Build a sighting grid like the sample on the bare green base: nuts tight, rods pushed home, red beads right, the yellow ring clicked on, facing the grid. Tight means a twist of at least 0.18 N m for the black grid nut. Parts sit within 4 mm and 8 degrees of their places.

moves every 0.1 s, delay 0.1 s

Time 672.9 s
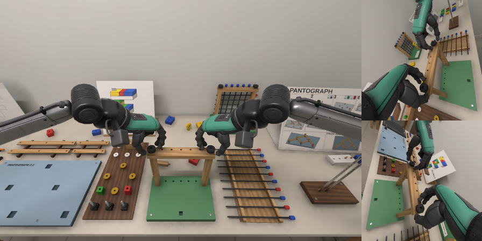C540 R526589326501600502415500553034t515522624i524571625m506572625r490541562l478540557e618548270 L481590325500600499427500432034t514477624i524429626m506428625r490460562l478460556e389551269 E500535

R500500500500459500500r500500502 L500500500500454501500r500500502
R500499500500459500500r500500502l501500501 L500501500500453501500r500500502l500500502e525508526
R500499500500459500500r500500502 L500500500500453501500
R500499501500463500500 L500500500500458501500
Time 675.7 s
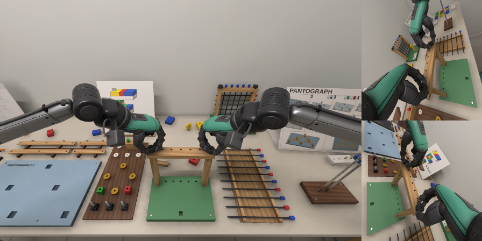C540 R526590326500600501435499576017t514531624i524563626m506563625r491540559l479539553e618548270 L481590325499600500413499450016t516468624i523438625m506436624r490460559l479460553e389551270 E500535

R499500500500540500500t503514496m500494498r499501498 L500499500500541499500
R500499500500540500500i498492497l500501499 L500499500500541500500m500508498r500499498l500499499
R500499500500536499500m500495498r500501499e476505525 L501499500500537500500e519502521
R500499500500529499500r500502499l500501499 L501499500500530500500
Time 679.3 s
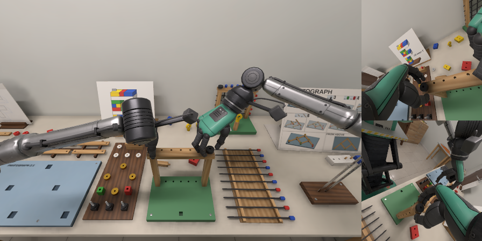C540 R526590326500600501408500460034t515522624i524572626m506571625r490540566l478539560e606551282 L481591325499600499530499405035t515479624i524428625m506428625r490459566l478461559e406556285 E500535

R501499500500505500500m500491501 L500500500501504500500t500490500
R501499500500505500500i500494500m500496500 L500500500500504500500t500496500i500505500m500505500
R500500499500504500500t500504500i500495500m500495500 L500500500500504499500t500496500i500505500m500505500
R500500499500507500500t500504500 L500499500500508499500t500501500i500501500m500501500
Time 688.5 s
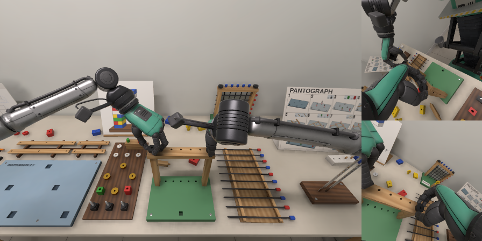C540 R526589326500600501519499598017t515529624i524562626m506561625r490543556l478542551e605550283 L481590325501600500407500536017t515470624i524439625m506437625r490457556l478458551e399553281 E500535

Lt500486496m500507497
Rt502510498i499493498m500497499 Lt500485496i499507498m500508497
hold
Rt502509498i499494498
R500499499500497500500t501505499i499497499m500498500 L500499500500497500500t500492498i499504499m500504499
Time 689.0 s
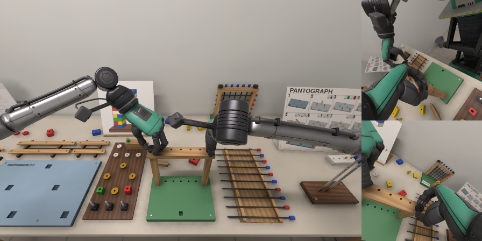C540 R526589326500600501519499598018t515529624i524562626m506561625r490543556l478542551e605550283 L481590325501600500407500536017t515470624i524439625m506437625r490457556l478458551e399552281 E500535

R500499499500492500500t500500499i499500500m500499500 L500499500500492500500t500500499i499500500m499500500e495496496
R500499499500482500500t500499500i500501500m500501500 L500499500500481500500t500501500i500499500m500499500
R500498499500469500500t500499500i500502500m500502500e523490480 L500499499500467500500t500501500i500498500m500498500
R500497499500459500500t500498500i500502500m500503500 L500498499499458500500t500501500i500497500m500498500
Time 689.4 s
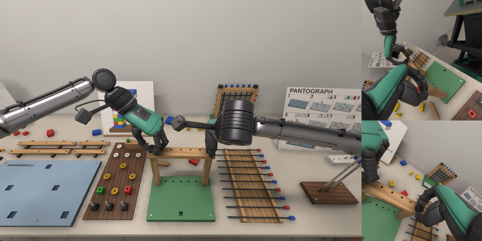C540 R526590326500600501507499600020t515527624i524563626m506562625r490543556l478542551e608550281 L481590325500600500403500524019t515472624i524438625m506436625r490457556l478458551e397552279 E500535

R501497499500456500500t500497500i500503500m500503500 L500497499500455500500t500502500i500496500m500497500
R501498500500456500500t500493500i500508500m500508500r500499502l500498502 L500497500500455500500t500507500i500492500m500493500r500502503l501502502
R501499500500456501500t500495500r500498506l500499503 L500499499500454499500t500506500i500493500m500495500r500503504l501503503
R500500500500456501500t500498500i500505499m500506500r500499505l501498506 L500500500500454499500t500504500r500502507l500501504e495494494
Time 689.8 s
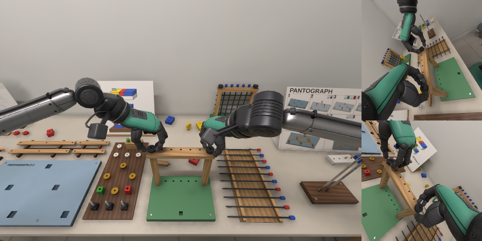C540 R526588326501600501450499586027t515524624i524567626m506566625r490542556l478541551e617546272 L481589325499600500407499464026t515474624i524434625m506432625r490457556l478459551e389549271 E500535

R500500501500456501500r500499503 L500500500500454500500l500501503
R500499501500455500500r500500502l500500503 L500499500500454500500i500499500r500501504
R500500501499455500500r500500502l500500502 L501500500500454500500r500500502l501500502
R500501501500455500500r500500502l500500502 L500501500500454500500r500500502l501500502
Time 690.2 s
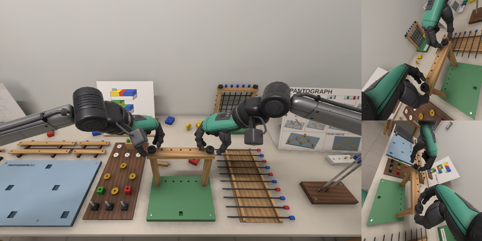C540 R526589326501600501409500541035t515522624i524572625m506572625r490541562l479540557e618546271 L481589325500600499447499415035t515478624i524429625m506429625r490460563l478461556e389548271 E500535

R500501501500455500500r500500502l501499502 L500501500500454500500r500500502e529506529
R500501500500460500500r500500502 L500501500500458501500r500500502l500500502
R500501500500467500500r500500502e481503519 L500502500500465501500
R500502499500478500500 L500503499499477501500l500500502
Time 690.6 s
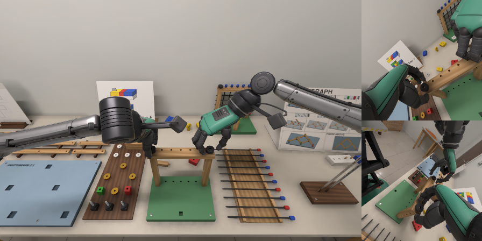C540 R526589326500600501402500481035t515522624i524572625m506572625r490541564l479539559e611549278 L481590325501600500507500400035t515478624i524428625m506429625r490460565l479461558e399551281 E500535

R500501499500490500500r500499501 L500501499499489501500
hold
R500500500
L500500500
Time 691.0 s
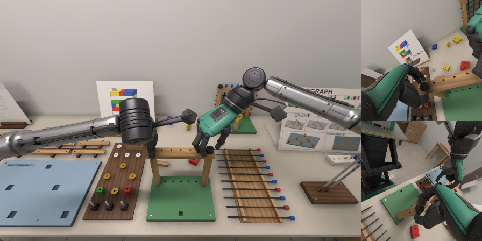C540 R526590326500600501407500462035t515522624i524572625m506572625r490540566l479539559e607549282 L481590325500600499528499404035t515478624i524428625m506429625r490460566l478461560e404553285 E500535

hold
hold
R500500500 L500501501
R501500500
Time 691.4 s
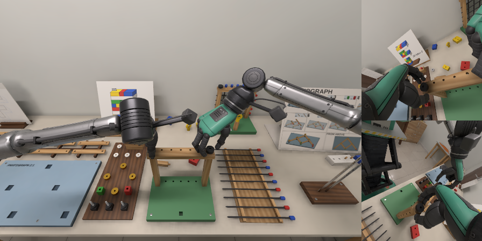C540 R526590326500600501407500462035t515522624i524572625m506572625r490540566l479539559e607549282 L481590325500600499528499404035t515478624i524428625m506429625r490460566l478461560e404553285 E500535

hold
R500500500
hold
Rt500502500i500498500m500497500 Lt500498500i500503500m500503500
R500499500500501500500t500505500i500493500m500495500 L500499499500501500500t500492500i500505500m500505500
R500499500500503500500i500490500m500495500 L500499499501503500500t500491500m500505500
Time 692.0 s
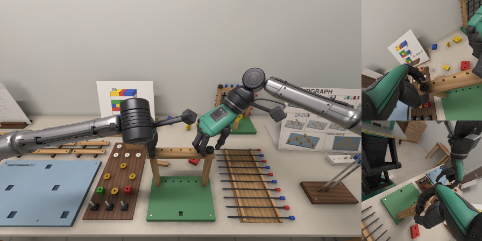C540 R526590326500600501407500462034t515522624i524572625m506571625r490540566l479539559e607550282 L481591325500600499528499404034t515478624i524429625m506429625r490460566l478461560e404553285 E500535

R500499500500503500500t500504500i500496500m500495500 L500499500501504500500t500496500i500505500m500505500
R500500500500503500500t500504500i500496500m500495500 L499500500500504500500t500497500i500505500m500505500
R500500500500507500500 L500500500500507500500i499502499m500502499
R500500500500512500500t500504500 L500500500500512500500t501490498i499504499m500504498r500500498l501500498
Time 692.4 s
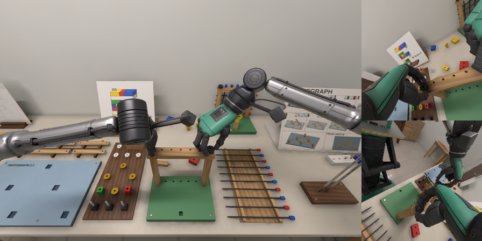C540 R526590327500600501406500466022t515527624i524565625m506565625r490540566l479539559e608549281 L481591325500600500523500403021t515471624i524435625m506435625r490460566l478461560e403553284 E500535

R500499499500519500500t501506498i499498499m500497498r500500499 L500499500500521500500t502482495i499507498m500507497r500500497
R500500499500526500500t502513496i498495498m500494497r500500497l500500498e516493485 L500499500500529500500t502481494i499509498m500508497l501499497
R500500499500533500500t503518494i498492498m500491496l501500497 L500500500500536500500i499511497m500509497r500500497l501500497
R500499499500538500500i499493498r500500497 L500500499500540500500t501483494i498512497r500500497
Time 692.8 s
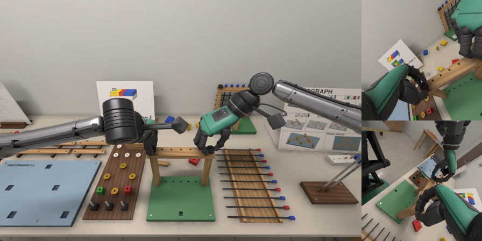C540 R526590326500600501400500491019t515530624i524563625m506564625r490540565l479539559e612548277 L481591325499600500496499400017t516468624i524435625m506437625r490460564l479461557e397551279 E500535

R500499499500540501500t502517495i499492498m499490497r500500497l501501497 L500500500499542499500l500500498
R500500499501540501500m499490496r500500497 L500500500499543499500i498510497r500500497l500500498e484490482
R500500500500540500500r500500497l500500498 L500500501500543499500t500484495m499507498l500500498
R500500500500540500500r500501497l500500498 L500500500500543499500i499509497m499506498r500499497l500499498
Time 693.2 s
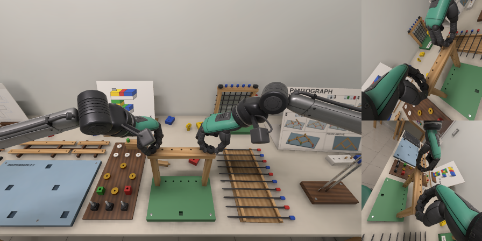C540 R526590326500600501410499544017t515530624i524562625m506563625r490540561l479540555e618546270 L481591325499600499442499419017t516469624i523436625m507438625r490460561l479461555e389548271 E500535

R500500500500540500500 L500500500500543499500t500485495r500499497l500499498
R500499500500540500500t502516495m500491497r500501498l500501498 L500500501500543500500t500486496i499508498m500505498
R499499500500540500500 L500500501500543500500t500487496i499507498r500499498l500499499
R500499501500540500500i499493498r500501498l500501498 L500500500500544500500m500504498l500499499
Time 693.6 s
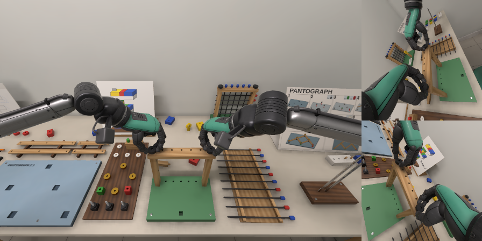C540 R526590326500600501447499585017t514530624i524562625m506563625r490541558l479540553e618546271 L481591326500600500406500466017t515469624i524436625m506438625r490459557l479460552e389548271 E500535

R500500501500540500500t502515496e478504525 L500500500500544500500t500488496r499499499
R500499501500539500500i499494498m500492497l500501499 L500499500500542500500t500488497r499499499l500499499
R500499500500533499500t502514496r499501499l500501499 L500499500501535500500r499498499
R500499500500525499500 L500499500501527500500t500487496
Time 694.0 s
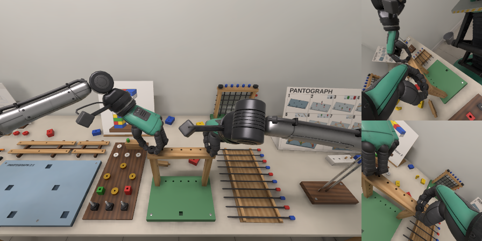C540 R526590326499600501500499600017t514530624i524562625m506563625r490541557l478541551e610548280 L481590326500600499403500526017t515469624i524436625m506438625r490458556l478459551e397551280 E500535

R500499500500515499500t502513496i499495498r499502499 L501499499500515500500e510497509
Rm499493497 L501499499500506500500
R500499499t502512497r500501500
hold
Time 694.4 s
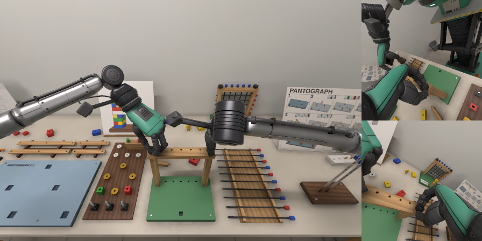C540 R526590326500600502524499597017t514530624i524562625m506563625r489543556l478542551e604550284 L481591325501600500413501549017t515469624i524436625m506438625r489457556l478458551e402551284 E500535

Rt503514496i498494499m500492497
Rt503516495i498492498m500491496
hold
R500499499 L499498499
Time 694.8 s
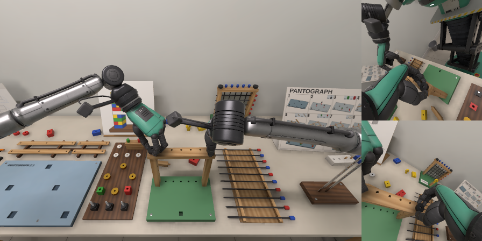C540 R526590326500600501524499597017t515530624i524562625m506563625r490543556l478542551e604550285 L481591326501600500413501549017t515469624i524436625m506438625r489457556l478458551e402551284 E500535

Rt502514496i499493498m500492497
hold
hold
R500499500500495500500t501507498i499496499m500496498 L500499500500494500500t500494498i500504499m500502499
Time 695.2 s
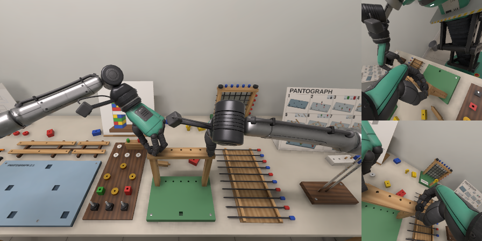C540 R526590326500600501524499597017t515530624i524562625m506563625r490543556l478542551e604550285 L481590325501600500413501549017t515469624i524436625m506437625r489457556l478458551e402551284 E500535

R500499500499488500500t500501500i499500500m500499500 L500499500500487500500t501500500i500501500m500501500
R500498499499474500500t500499500i500501500m500501500 L500499499500472500500t500501500i500499500m500499500
R500498499500462500500t500499500i500502500m500502500 L500498499500459500500t500501500i500498500m500498500
R500497498500456501500t500498500i500502500m500502500e529490471 L500498499500451500500t500501500i500497500m500497500
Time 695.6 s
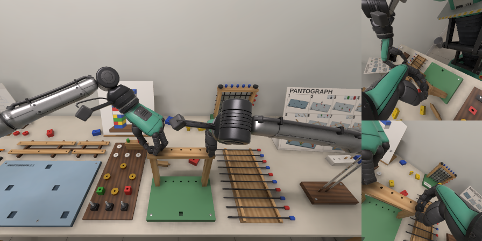C540 R526590326500600500506500600020t515529624i524563625m506564626r490543556l478542551e608549281 L481590325500600500405500531020t514471624i524435626m506437625r489457556l478458551e398551280 E500535

R500497499500455501500t499498500i500503500m500503500 L500498499500450500500t500502500i500497500m500497500
R501498500500454501500t500493500i500507500m500507500r500498503l500499503 L500498499500450499500t501507500i500494500m500494500r500502504l500501503
R501500500500454501500t500495500r500499503 L501499500500450499500m500494500
R500500501500454501500r500498507l501498506 L501500499500450500500i500497500r500502507l501502506e495493496
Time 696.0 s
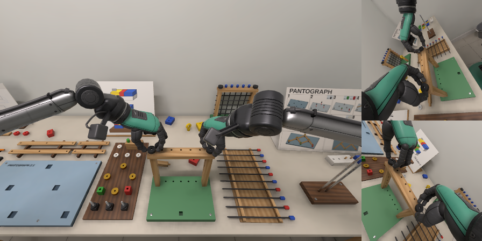C540 R526589326501600501446500584026t515526624i524567625m506568626r490543556l478542551e617546272 L481590326500600500407500463026t514473624i524431626m506433625r489457556l478458551e389548271 E500535

R500500501500454501500m501501500r500500504l501499504 L500500499500450500500r500500504l501501503
R500499501500454501500r500499503l500500503 L500499500500449500500r500500504
R500499501500454501500r500500502l500500502 L500499501500449500500l500500502
R500500501500454500500r500500502e483503521 L500500501500449500500r500500502
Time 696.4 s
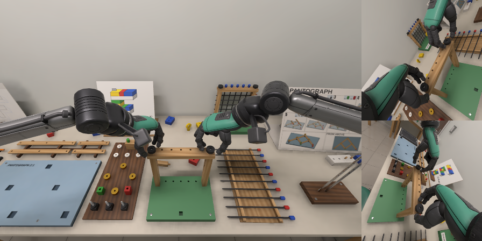C540 R526589326500600501406500535034t515522624i524572625m506572625r490541562l478540557e617546271 L481590325500600499453499412035t515478624i524428626m506428625r490459563l478460556e390547272 E500535

R500501500500455500500r500500502 L500501500500450500500r500500502
R500501500500462500500r500500502l501500501 L500502500500458501500l501500501
R500502500500471500500 L500502499500468501500l501500501
R500501500500484500500r500499501l501500501 L500502499500482501500r500501501
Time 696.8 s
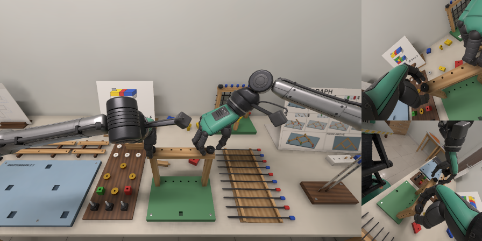C540 R526589326500600501403500475034t515522624i524572625m507572625r490541564l478540558e610548279 L481590325501600500518500402035t515478624i524428626m506428625r490459565l478460558e401551283 E500535

R500501499500494500500r500499501 L500501499500493501500
R500500499l500499501 Ll500501501
hold
Rt500503500i500497500m500497500 Lt500497500i500503500m500502500
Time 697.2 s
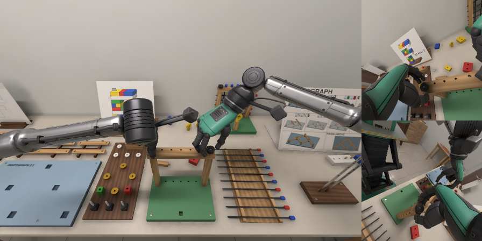C540 R526590326500600501408500461034t515522624i524572625m507572625r490540566l479539559e607549282 L481590325500600500534500406035t515478624i524428626m506428625r490460566l479460559e405552286 E500535

Rt500505500i500495500m500495500 L500500500499501500500t500492500i500506500m500504500
R499501499501501500500i500495500m500495500 L500501500499502500500t500496500m500504500
R499501499501502500500t500504500i500495500m500495500 L499500500500503500500t500496500i500506500m500504500
R500500499500504500500t500504500i500495500m500495500 L500500500500504500500t500496500i500505500m500504500
